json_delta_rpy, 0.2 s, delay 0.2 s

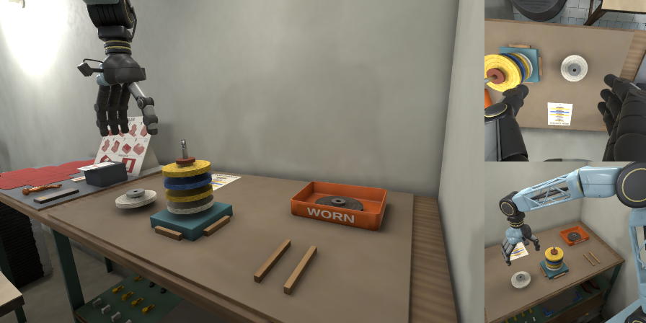R 633 295 241, 0 -1 -100, 1 100 -1, 138, tips 0 -82 176, 30 79 178, 0 79 178, -30 80 178. Base. Camera 230 -311 278, 81 54 -22, 54 -84 -7

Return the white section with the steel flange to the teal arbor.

{"arm": {"position": {"x": 0.0, "y": 5.9, "z": -39.6}}}
